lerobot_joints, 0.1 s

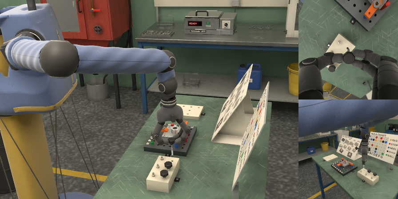R joints 110 52 -120 107 -73 7 119, 736 -373 140, 2 1 -100, 91 41 2, 22, tips 0 -24 158, 15 22 160, -15 20 160. Torso joints 749. Base. Camera 870 -1678 945, -15 90 -42, 99 14 -6
{"j1.pos": 110.1, "j2.pos": 51.9, "j3.pos": -119.5, "j4.pos": 106.7, "j5.pos": -72.5, "j6.pos": 7.2, "j7.pos": 119.0, "grip.pos": 15, "thumb_x.pos": 0.0, "thumb_y.pos": -23.7, "thumb_z.pos": 158.2, "index_x.pos": 15.2, "index_y.pos": 21.6, "index_z.pos": 159.8, "middle_x.pos": -15.2, "middle_y.pos": 20.5, "middle_z.pos": 160.1, "t1.pos": 749.5, "forward.pos": 0.0, "left.pos": 0.0, "turn_left.pos": 0.0}

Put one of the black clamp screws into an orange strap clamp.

{"j1.pos": 112.4, "j2.pos": 50.2, "j3.pos": -120.9, "j4.pos": 107.1, "j5.pos": -72.4, "j6.pos": 9.0, "j7.pos": 103.6, "grip.pos": 5, "thumb_x.pos": 0.0, "thumb_y.pos": -20.2, "thumb_z.pos": 156.6, "index_x.pos": 15.2, "index_y.pos": 18.7, "index_z.pos": 158.5, "middle_x.pos": -15.2, "middle_y.pos": 17.1, "middle_z.pos": 158.8, "t1.pos": 748.6, "forward.pos": 0.0, "left.pos": 0.0, "turn_left.pos": 0.0}
